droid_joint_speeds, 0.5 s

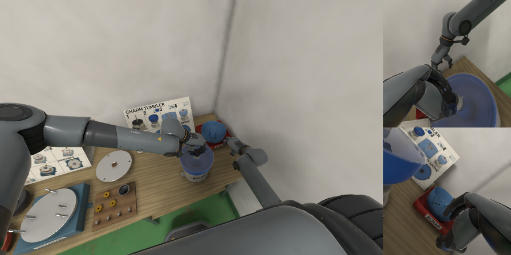R joints -25 20 -5 115 14 -35 -4, 468 -335 117, 30 -8 -95, 94 17 28, 46, tips 17 15 123, 26 78 124, 6 78 124, -13 40 67. L joints 87 35 -104 110 66 -24 21, 436 -126 217, -1 0 -100, -11 99 0, 26, tips 18 -26 123, 25 -68 124, 6 -68 124, -13 -41 58. Torso joints 819. Base. Head -14 49. Camera 125 -19 771, 64 -16 -75, -25 -97 0

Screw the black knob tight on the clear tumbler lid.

[0.00, 0.01, 0.01, 0.04, 0.01, -0.03, 0.00, 0.52, 0.000, 0.000, 0.000, 0.000, 0.000, 0.000, 0.000, 0.000, 0.000, 0.000, 0.000, 0.000, -0.22, -0.14, 0.55, -0.43, 1.39, -0.73, -2.15, 0.88, -0.005, 0.000, 0.000, 0.000, 0.000, 0.000, 0.000, 0.000, 0.000, 0.000, -0.002, -0.002, -0.013, 0.000, 0.000, 0.000, 0.00, 0.00]
